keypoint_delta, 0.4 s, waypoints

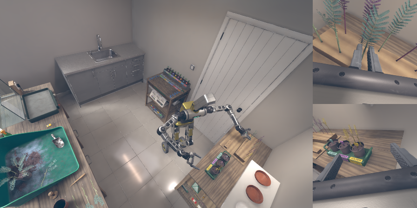R 567 1288 448, 91 26 -33, -35 0 -94, 110. L 1364 1390 809, 79 43 -44, -49 0 -87, 13. Base. Camera 1475, 8 73 68, 99 -11 0

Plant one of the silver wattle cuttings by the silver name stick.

R500500500 L500500500503500506496500494 B500500500
